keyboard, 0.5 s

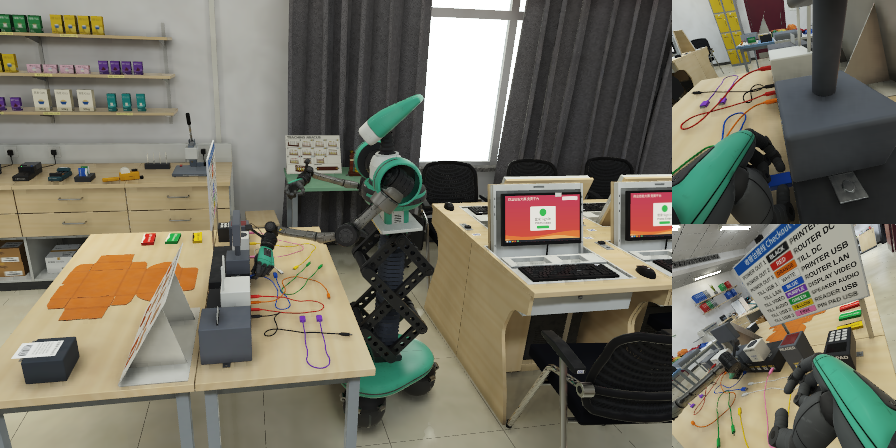R -175 718 2311, 27 40 -87, -96 0 -30, 10, tips 17 30 106, 17 65 108, 7 43 74, -10 40 66, -21 39 59. L -315 908 1781, -45 87 -19, -33 4 94, 7, tips 13 -31 106, 18 -62 109, 6 -45 62, -10 -44 56, -22 -42 51. Base. Camera 934, 1 35 94, 100 -3 0

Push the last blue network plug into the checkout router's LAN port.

L> d35 r41 w13 e10 z6 thumb 3 3 0 index -1 -4 -1 middle 0 1 10 ring 0 3 7 little 0 3 5
